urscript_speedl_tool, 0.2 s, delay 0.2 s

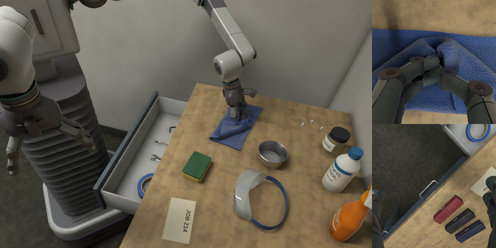R -263 431 329, 0 100 0, 89 0 46, 126, tips 0 -75 146, 12 74 147, -12 74 147. L 221 696 724, 32 94 -12, -49 6 -87, 0, tips 0 2 142, 12 -2 145, -12 -2 144. Camera 890, 1 71 70, 100 -2 0

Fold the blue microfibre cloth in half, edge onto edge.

speedl(in_tool([0.000, 0.000, 0.000, 0.00, 0.00, 0.00]), a=5) # right
rq_move(0) # right
set_thumb([0.000, 0.000, 0.000]) # right
set_index([0.000, 0.000, 0.000]) # right
set_middle([0.000, 0.000, 0.000]) # right
speedl(in_tool([0.029, 0.006, 0.016, 0.00, 0.00, 0.00]), a=5) # left
rq_move(225) # left
set_thumb([0.000, 0.004, 0.001]) # left
set_index([0.000, -0.005, -0.002]) # left
set_middle([0.000, -0.002, -0.001]) # left
